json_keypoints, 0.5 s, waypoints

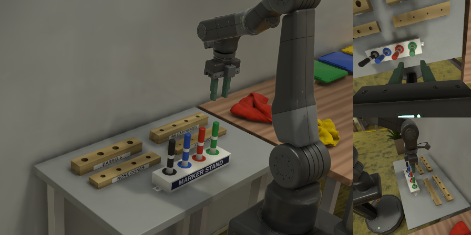R 466 -156 252, 0 0 -100, -15 -99 0, 38. Base. Camera -517 1135 960, 60 -67 -44, -72 -69 8
{"arm": {"points": [466.0, -155.9, 372.3, 470.3, -127.3, 252.3, 461.4, -184.5, 252.3]}, "base": [0.0, 0.0, 0.000]}

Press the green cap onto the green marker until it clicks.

{"done": true}
